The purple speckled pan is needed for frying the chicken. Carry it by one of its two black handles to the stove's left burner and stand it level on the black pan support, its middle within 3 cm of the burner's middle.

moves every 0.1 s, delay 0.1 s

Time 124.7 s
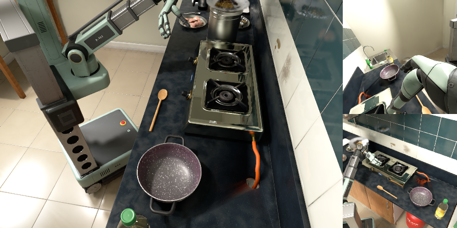C547 R505619482551563442426498433096t515488623i521606624m504606625r487607622e477604530

hold
Rm500498500
Ri498500500m500481499r500489501
Ri496500500m500456485r500458494
Ri495500500m502444462r502436467
Rm502457456r503448447
Ri498500500m502481468r502476456
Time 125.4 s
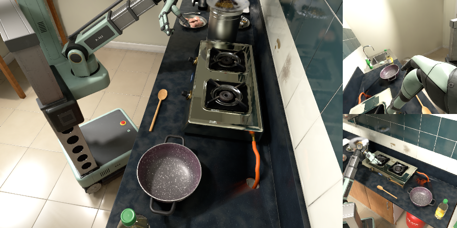C547 R505619482551563442426498433073t515488623i516605624m505548592r489544592e477604530

Rm501495486r501496478
Rm500499493r500499493
Ri499500500m500500495r500500495
R501500498501498503500t500503501i499496501
R501502494502496507500t500507501i500493501
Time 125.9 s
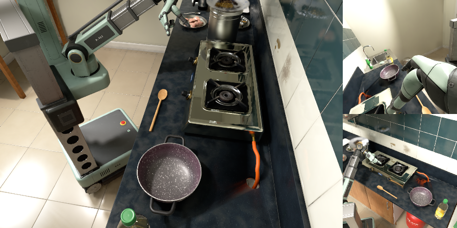C547 R505619482551563442426497432071t515488623i515604624m506544575r490540567e477604530

R501504489504492513500t500510501i500490501
R501506484505487519500t500511500i500490500
R502509479506482526500t500510500i500490500
R502511474507477531500t500511500i500490500
R503514471507474535500t500511500i500489500
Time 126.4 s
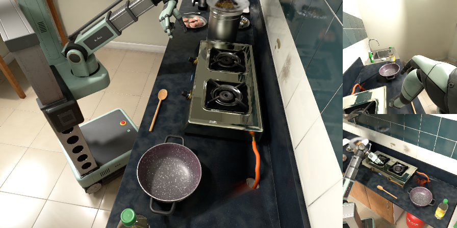C547 R505624475538583459447483417044t515506624i515587625m506544574r490540567e477602522

R504515471507472535500t500512500i500489500
R504516472507471535500t500511500i500489500
R504517473506469534500t500509500i500495500
R504518473506468534500t500502500i500496500
R504519474505467533500t500502500
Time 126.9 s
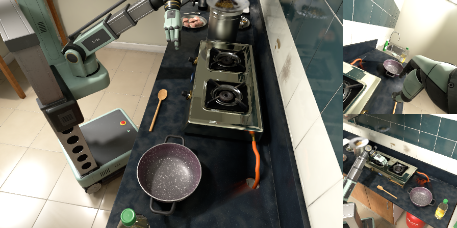C547 R505631464508597477492477403026t515518624i515576625m506544574r490540567e478601506

R504520475505467532500i500496500r500500499
R504520476505466531500t500511498i501488498m500500498r500500497
R504520476504465530500t500501500i500499500m501500500r500500499
R504521477504464529500i500503500m500500501r500500501
R504522478503463528500m500500501
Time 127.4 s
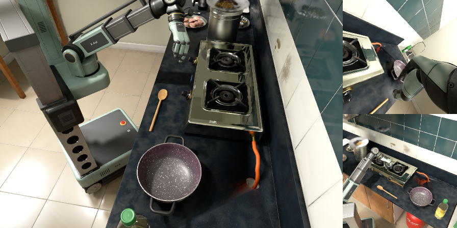C547 R505639454475595480547494412021t515522624i516571625m507544574r490540565e481604493

R503522478503463527500r500500501
R502522479503462527500
R502522479503461526500
R501523480503461525500
R501523480502460523500
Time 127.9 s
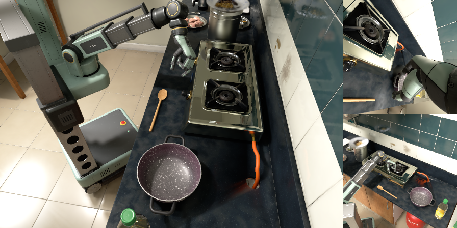C547 R505650443454580462585527454024t515520624i515574625m506544574r490540566e483610481

R500524480502460522500
R499524480501459521500
R498524480501458521500
R498524480501458520500
R498524480502457519500
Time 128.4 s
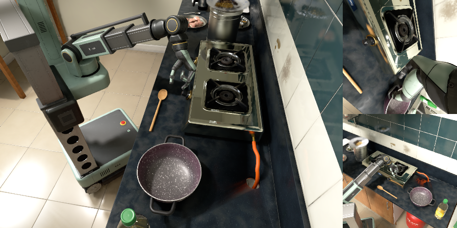C547 R505658435460569440586551502024t515520624i515574625m506544574r490540566e482617472

R497525479502457518500
R497524480505458519500
R496523480508460521500
R497520481511464522500
R498517482514468522500
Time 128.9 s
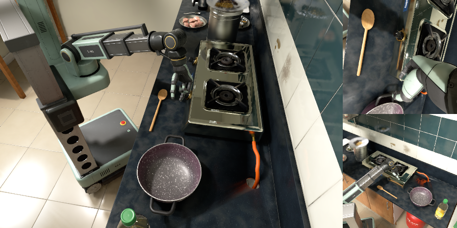C547 R504668425481567428552569550024t515520624i515574625m506544574r490540566e482623459

R498515485514473519500
R499512487514476516500
R498511489511482511500
R499512489508489508500
R499510492504495504500
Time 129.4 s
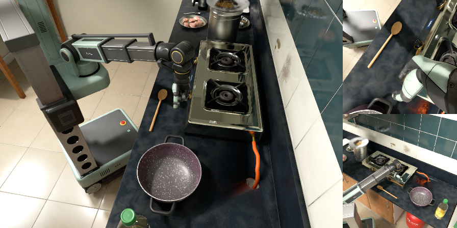C547 R503675420488576436517565574024t515520624i515574625m506544574r490540566e488625445

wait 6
R501499501
hold
hold
hold
R499500494501500500500
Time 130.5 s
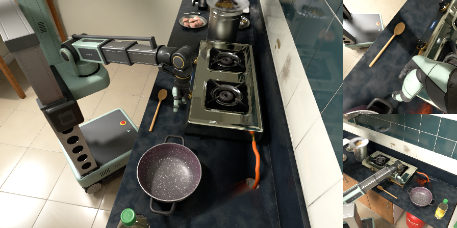C547 R503676419488576437515564575024t515520624i515574625m506544574r490540566e489626443

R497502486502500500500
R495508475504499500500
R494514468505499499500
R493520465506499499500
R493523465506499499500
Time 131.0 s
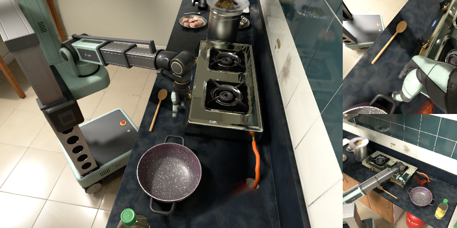C547 R501680409489580441515560578024t515520624i515574625m506544574r490540566e487629432

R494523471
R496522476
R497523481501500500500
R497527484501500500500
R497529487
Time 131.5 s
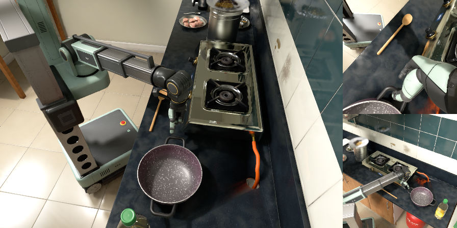C547 R499690399489582444515557581024t515520624i515574625m506544574r490540566e486638420

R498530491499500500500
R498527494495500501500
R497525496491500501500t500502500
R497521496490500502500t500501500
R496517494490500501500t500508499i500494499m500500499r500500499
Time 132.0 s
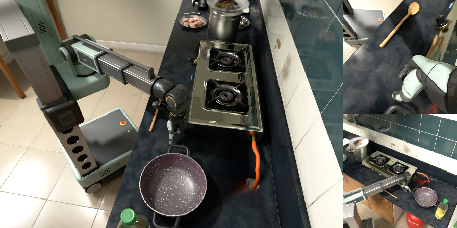C547 R498702395488579440514561578023t515520624i515574625m506544574r490540566e485648421

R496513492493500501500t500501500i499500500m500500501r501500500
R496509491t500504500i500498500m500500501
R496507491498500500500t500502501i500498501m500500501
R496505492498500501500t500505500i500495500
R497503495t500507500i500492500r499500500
